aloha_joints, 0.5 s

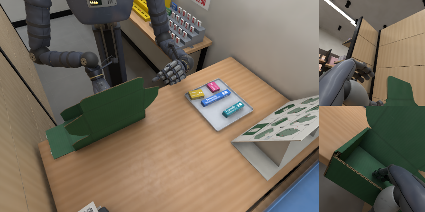R joints 7 22 -46 119 -5 -72 38, 419 -54 10, 10 2 -100, 96 27 10, 96, tips 15 -12 123, 21 105 124, 4 106 125, -12 107 122, -28 103 103. L joints 3 12 4 103 120 -42 -52, 534 139 254, 41 -91 -10, -57 -16 -81, 57, tips 15 -11 125, 21 -82 126, 4 -83 125, -12 -84 122, -28 -86 109. Torso joints 731. Base. Camera 1011 -13 734, -58 20 -79, 27 96 4
[0.050, 0.213, 0.068, 1.803, 2.088, -0.733, -0.902, 0.59, 0.015, -0.011, 0.125, 0.021, -0.082, 0.126, 0.004, -0.083, 0.125, -0.012, -0.084, 0.122, -0.028, -0.086, 0.109, 0.113, 0.392, -0.803, 2.085, -0.081, -1.261, 0.655, 1.00, 0.015, -0.012, 0.123, 0.021, 0.105, 0.124, 0.004, 0.106, 0.125, -0.012, 0.107, 0.122, -0.028, 0.103, 0.103, 0.731, 0.000, 0.000, 0.000]

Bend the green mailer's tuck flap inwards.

[0.147, 0.177, -0.127, 1.706, 2.203, -0.636, -1.176, 0.59, 0.015, -0.011, 0.125, 0.021, -0.083, 0.126, 0.004, -0.083, 0.125, -0.012, -0.083, 0.122, -0.028, -0.085, 0.110, 0.131, 0.383, -0.802, 2.052, -0.034, -1.281, 0.640, 1.00, 0.016, -0.011, 0.123, 0.021, 0.105, 0.124, 0.006, 0.105, 0.127, -0.012, 0.106, 0.122, -0.028, 0.105, 0.102, 0.729, 0.000, 0.000, 0.000]
